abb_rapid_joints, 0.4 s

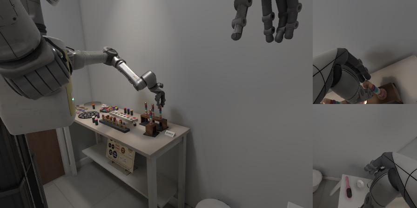R joints 26 125 -6 120 111 -59 34, 500 -455 1337, 0 0 -100, 100 0 0, 104, tips 9 -10 133, 25 112 135, 7 113 135, -11 113 131. L joints 79 66 -101 118 43 -74 120, 647 300 970, 0 -1 -100, -81 -58 1, 21, tips 16 -32 134, 25 -68 135, 7 -70 136, -11 -45 61. Torso joints 784. Base. Camera 169 -697 1298, 39 88 -27, 91 -42 -2
T_ROB_R: MoveAbsJ [25.5,125.4,-5.6,120.2,110.7,-58.9,33.8], vmax, fine, tool0;
T_ROB_R: g_MoveTo 103.7;
T_ROB_R: Set_thumb [8.8,-10.0,133.1];
T_ROB_R: Set_index [24.9,112.3,134.9];
T_ROB_R: Set_middle [6.5,112.7,135.3];
T_ROB_R: Set_ring [-11.4,113.1,131.3];
T_ROB_L: MoveAbsJ [79.0,65.9,-101.4,117.6,43.1,-74.1,120.2], vmax, fine, tool0;
T_ROB_L: g_MoveTo 20.6;
T_ROB_L: Set_thumb [15.5,-32.2,134.1];
T_ROB_L: Set_index [25.1,-67.6,135.0];
T_ROB_L: Set_middle [7.2,-70.5,135.8];
T_ROB_L: Set_ring [-10.9,-45.2,60.7];
Set_torso [784.3];
Set_base [0.0,0.0,0.0];

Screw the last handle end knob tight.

T_ROB_R: MoveAbsJ [25.4,125.5,-5.2,119.8,111.1,-59.3,33.6], vmax, fine, tool0;
T_ROB_L: MoveAbsJ [80.8,53.2,-94.4,104.2,71.0,-100.1,155.5], vmax, fine, tool0;
T_ROB_L: g_MoveTo 18.5;
T_ROB_L: Set_thumb [16.0,-34.7,134.0];
T_ROB_L: Set_index [25.6,-67.5,135.0];
T_ROB_L: Set_middle [7.2,-66.8,134.8];
T_ROB_L: Set_ring [-10.8,-43.8,71.2];
Set_torso [781.7];
Set_base [0.1,0.1,0.0];
